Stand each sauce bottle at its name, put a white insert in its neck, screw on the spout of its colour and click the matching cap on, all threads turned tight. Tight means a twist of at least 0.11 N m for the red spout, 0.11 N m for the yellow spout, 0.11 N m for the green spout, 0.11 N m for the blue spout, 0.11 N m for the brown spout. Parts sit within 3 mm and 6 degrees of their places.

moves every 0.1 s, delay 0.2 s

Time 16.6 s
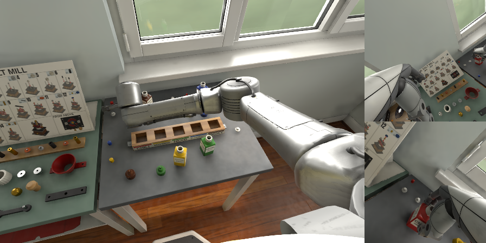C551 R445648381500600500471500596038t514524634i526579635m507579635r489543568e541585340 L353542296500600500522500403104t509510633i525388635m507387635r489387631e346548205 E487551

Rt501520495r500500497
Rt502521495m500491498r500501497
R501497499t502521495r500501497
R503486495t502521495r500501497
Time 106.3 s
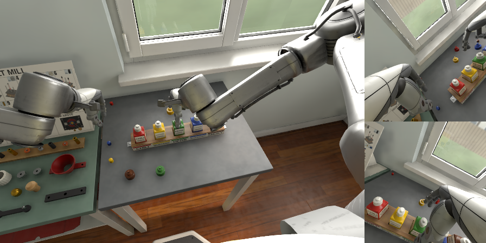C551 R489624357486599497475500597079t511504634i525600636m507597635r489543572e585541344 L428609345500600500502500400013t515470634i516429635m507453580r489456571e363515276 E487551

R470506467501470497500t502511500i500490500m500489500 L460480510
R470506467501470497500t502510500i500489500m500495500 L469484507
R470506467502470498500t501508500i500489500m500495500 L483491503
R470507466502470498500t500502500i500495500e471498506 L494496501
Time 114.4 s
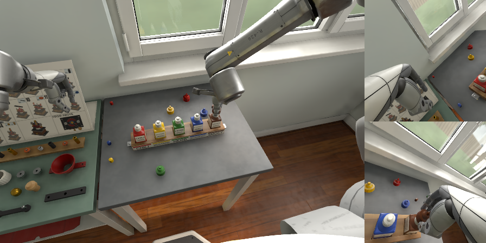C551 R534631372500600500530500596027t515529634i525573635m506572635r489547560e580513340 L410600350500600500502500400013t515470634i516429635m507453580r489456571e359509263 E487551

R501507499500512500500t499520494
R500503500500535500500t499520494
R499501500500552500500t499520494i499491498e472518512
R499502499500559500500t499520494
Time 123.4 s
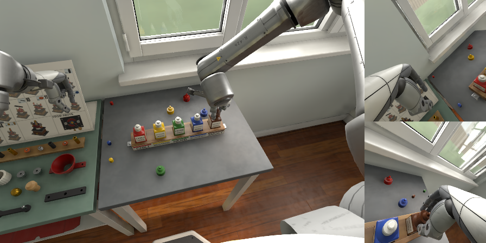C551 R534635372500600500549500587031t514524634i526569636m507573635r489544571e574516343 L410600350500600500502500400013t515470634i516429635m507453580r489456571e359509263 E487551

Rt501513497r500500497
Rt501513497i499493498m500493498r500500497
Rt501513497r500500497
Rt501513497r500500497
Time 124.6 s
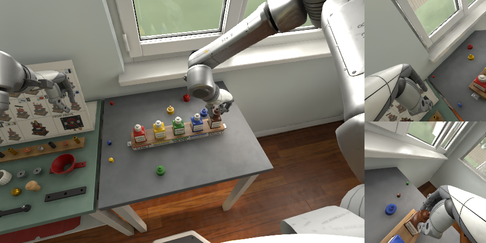C551 R534635372500600500596500528027t515528634i526570635m507572635r489545561e568527347 L410600350500600500502500400013t515470634i516429635m507453580r489456571e359509263 E487551

R500501499500561501500t501519495m500490497
R500501499500560501500t501519495e509526501
R500501499500561501500t500519495
R500502499500561501500t500519495
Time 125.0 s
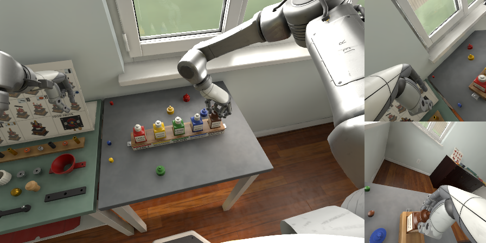C551 R534635372500600501584500446027t515528634i525570635m506572635r489547560e570537348 L410600350500600500502500400013t515470634i516429635m507453580r489456571e359509263 E487551

R501502500500561501500t500519495
R501502500500561501500t500519495e534515492
R500502500500561501500t500519495
R500502500500561501500t500519495
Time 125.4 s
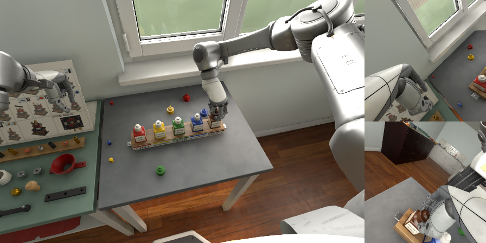C551 R534635372501600500515500401027t515528634i526570635m507572635r489547560e581544345 L410600350500600500502500400013t515470634i516429635m507453580r489456571e359509263 E487551

R501502500500561501500t500519495
R501502500501561501500t500519495
R501502500501562501500t500519495e548494474 Le501500503
R501501500501561501500t500519495
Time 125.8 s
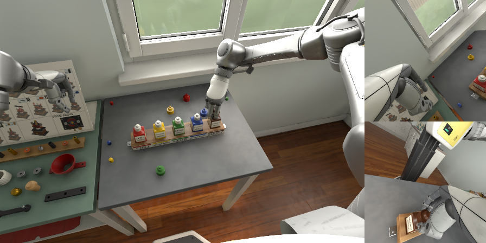C551 R534635372501600500435501424027t515528634i526570635m507572635r489547560e600545338 L410600350500600500502500400013t515470634i516429635m507453580r489456571e359509263 E487551

R501502500500561501500t500519495i499491498
R500502500501561501500t500520495
R500502499501562501500t500520495
R498502498501560501500t500520495
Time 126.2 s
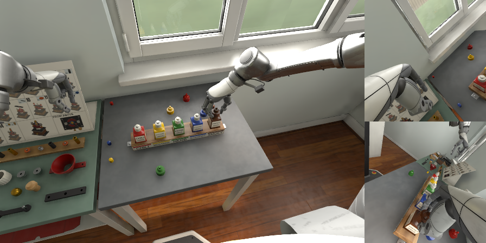C551 R534636372501600499400501498027t515528634i526570635m507572635r489547560e614538328 L410600350500600500502500400013t515470634i516429635m507453580r489456571e359509264 E487551

R498501499501559502500t500520495e460448517
R499500501501559501500t500521494m500492497e457463519
R503501501501561499500t500521494e470490516
R503502500501561498500t500521494e485518514
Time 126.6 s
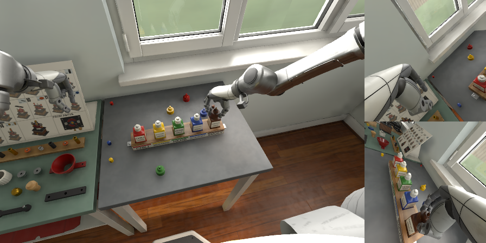C551 R533636372498600499432499573027t515527634i526569635m507571635r489547560e603520332 L410600350500600500502500400013t515470634i516429635m507453580r489456571e359509264 E487551

R503502498500561498500t500521494e492539514
R503502497500561499500t500520494e487545516
R502502497500561499500t499520494
R501501497500552498500t499520494
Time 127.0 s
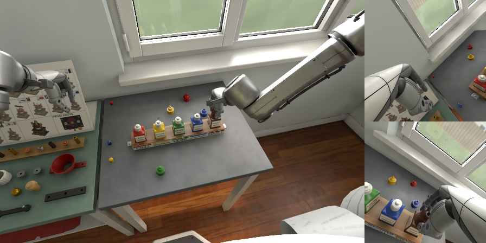C551 R534636373499600499510501599027t515527634i526569635m507571635r489547560e599530337 L410600350500600500502500400013t515470634i516429635m507453580r489456571e359509264 E487551

R500501497500537498500t499521495
R500500498500522498500t499520495
Rt499520495i498493498
Rt499520495
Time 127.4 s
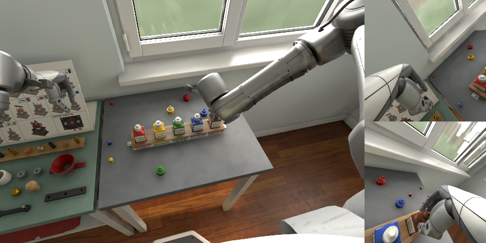C551 R534636372499600500567501574027t515528634i526568635m507572635r489547560e590535342 L410600350500600500502500400013t515470634i516429635m507453580r489456571e359509263 E487551

Rt499520494m499490496
Rt499519495
Rt499509498i499497499m500495498
Rt500499500i500500499m501500500
Ri500501500m500501500
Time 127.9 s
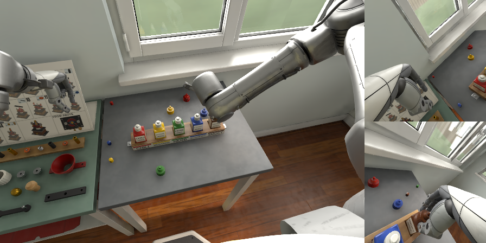C551 R534636372500600500570500572027t515528634i527569635m507572635r489547560e588535342 L410600350500600500502500400013t515470634i516429635m507453580r489456571e359509263 E487551

Rt500499500
Ri500501500m500501500
Rt500499500i500501500m500501500
Rt499495500i500506500m500505500r500499501
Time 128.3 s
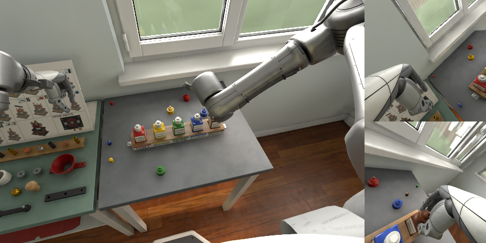C551 R534636372500600499570500571031t514526634i527570635m507574635r489547560e588535342 L410600350500600500502500400013t515470634i516429635m507453580r489456571e359509263 E487551

Rt499494500i499510500m500506500r500498505
Rt499497500m500504500r500497507
Rt500501500i499502500m500500501r500497507
R500490499t500501500i499501500m500501500r500499506
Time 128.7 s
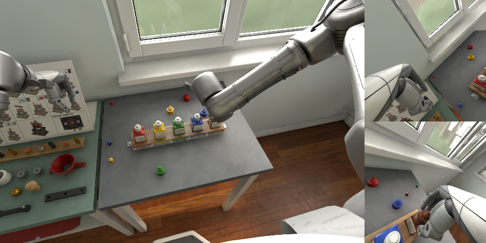C551 R534636372500600499571500571043t514521634i526579635m507579635r489545565e588535342 L410600350500600500502500400013t515470634i516429635m507453580r489456571e359509263 E487551

R500476499t500499500e503483497
R500464501501496500500t500499500e506475494
R499460504500489500500r500500501e513472490
R497470509500479500500e517480489
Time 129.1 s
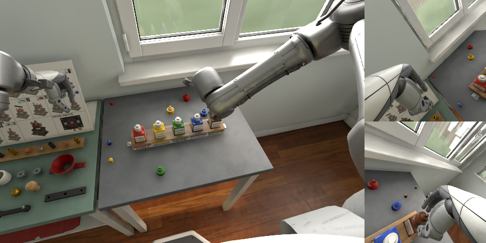C551 R534628372500600500569500572043t514521634i525580635m507580635r489544570e590530341 L410600350500600500502500400013t515470634i516429635m507453580r489456571e359509263 E487551

R495486514500468500500e520491489
R495501518500461500500e523501489
R494509519500458501500e524507489
R494513518500458501500e522509490
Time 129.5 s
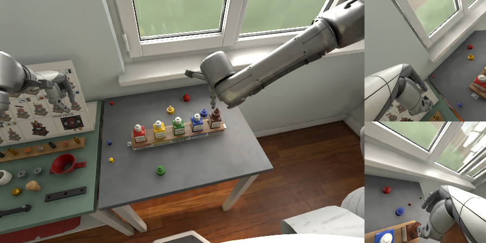C551 R532621378501600500535500594043t514521634i525580635m507580635r489544571e598524336 L410600350500600500502500400013t515470634i516429635m507453580r489456571e359509263 E487551

R494513518501458501500e519509491
R494516518501458501500e514510494
R494518518500458501500e507511498
R494526517500460501500e499516504
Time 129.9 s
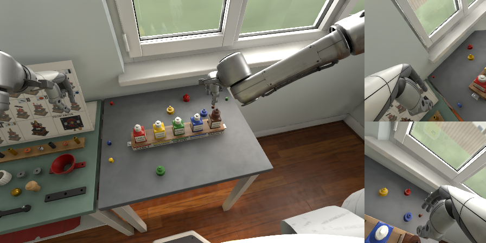C551 R529626385501600500478500597043t514521634i525580635m507580635r489544571e604527333 L410600350500600500502500400013t515470634i516429635m507453580r489456571e359509263 E487551

R495537516500464501500e492524509
R496541511500474501500e491532510
R499539505500487501500e495536507
R500526500e499529503
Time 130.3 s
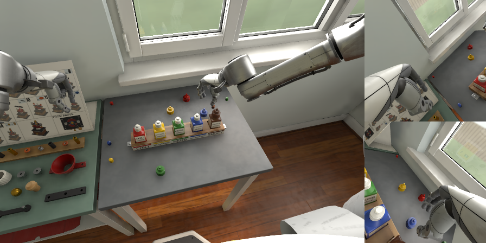C551 R527639392501600500434501575043t514521634i525580635m507580635r489544571e602535335 L410600350500600500502500400013t515470634i516429635m507453580r489456571e359509263 E487551

R501512498501500501500e500515501
hold
hold
hold
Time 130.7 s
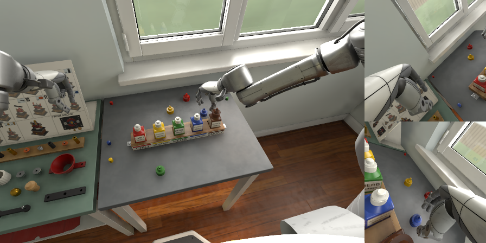C551 R526646392500600500432500573043t514521634i525580635m507580635r489544571e602541336 L410600350500600500502500400013t515470634i516429635m507453580r489456571e359508263 E487551

hold
hold
R499499499
hold
hold
